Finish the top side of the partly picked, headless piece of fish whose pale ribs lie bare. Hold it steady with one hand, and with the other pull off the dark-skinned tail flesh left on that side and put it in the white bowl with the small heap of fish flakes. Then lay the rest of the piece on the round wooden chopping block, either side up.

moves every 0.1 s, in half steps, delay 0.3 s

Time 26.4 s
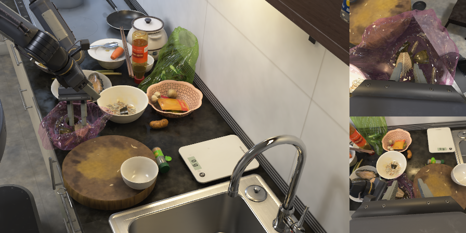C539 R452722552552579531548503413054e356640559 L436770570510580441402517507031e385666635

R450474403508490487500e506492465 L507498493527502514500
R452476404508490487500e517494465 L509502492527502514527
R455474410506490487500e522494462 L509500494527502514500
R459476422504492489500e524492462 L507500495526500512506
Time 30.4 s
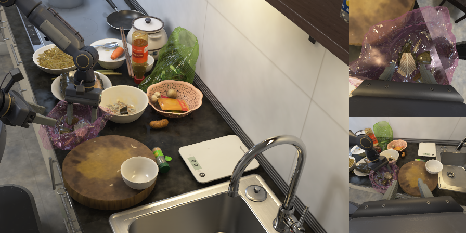C539 R430712508562562549562500422054e357636536 L439768568492596473401494511066e384666607

hold
hold
hold
hold
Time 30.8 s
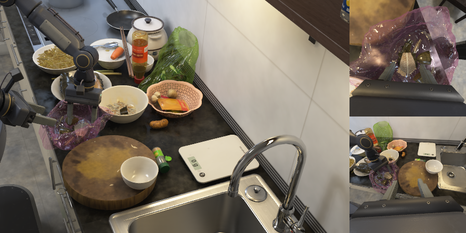C539 R430712508562562549562500422054e357636536 L439768568492596473401494511066e384666607

hold
hold
hold
hold
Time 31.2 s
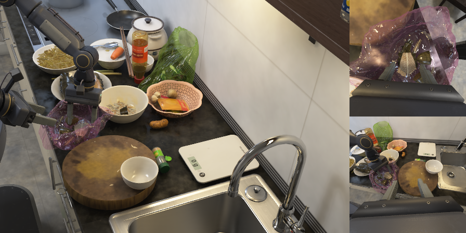C539 R430712508562562549562500422054e357636536 L439768568492596473401494511066e384666607

hold
hold
hold
hold
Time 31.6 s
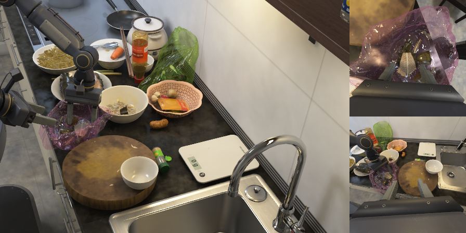C539 R430712508562562549562500422054e357636536 L439768568492596473401494511066e384666607

hold
hold
hold
hold
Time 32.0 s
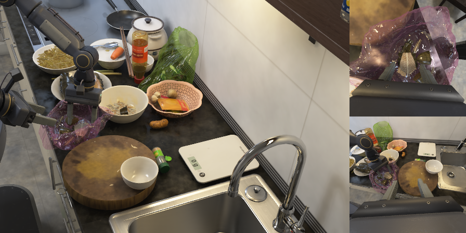C539 R430712508562562549562500422054e357636536 L439768568492596473401494511066e384666607

hold
hold
hold
hold
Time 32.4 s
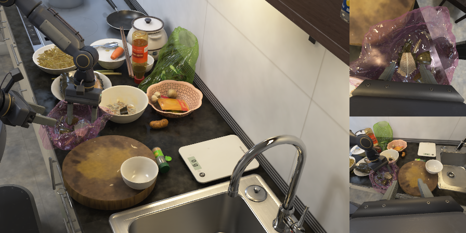C539 R430712508562562549562500422054e357636536 L439768568492596473401494511066e384666607

hold
hold
hold
hold
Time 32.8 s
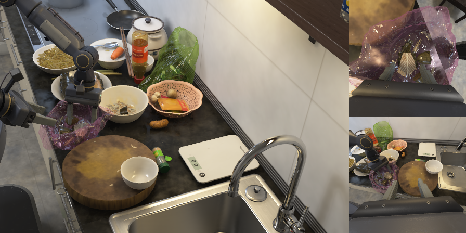C539 R430712508562562549562500422054e357636536 L439768568492596473401494511066e384666607

hold
hold
hold
hold
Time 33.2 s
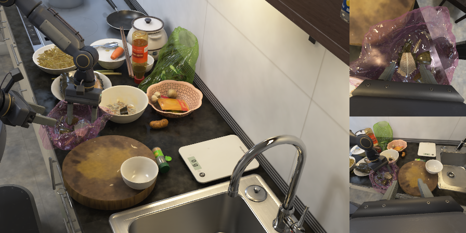C539 R430712508562562549562500422054e357636536 L439768568492596473401494511066e384666607

hold
hold
hold
hold
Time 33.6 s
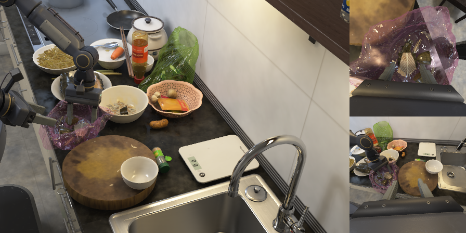C539 R430712508562562549562500422054e357636536 L439768568492596473401494511066e384666607

hold
hold
hold
hold
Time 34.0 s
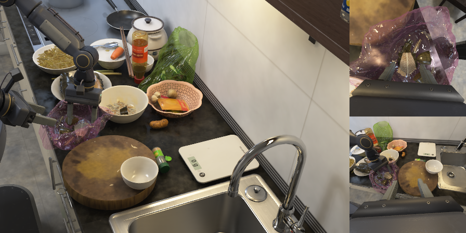C539 R430712508562562549562500422054e357636536 L439768568492596473401494511066e384666607

hold
hold
hold
hold
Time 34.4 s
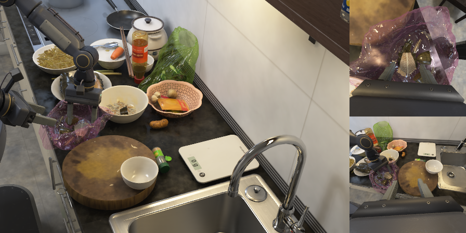C539 R430712508562562549562500422054e357636536 L439768568492596473401494511066e384666607

hold
hold
hold
hold
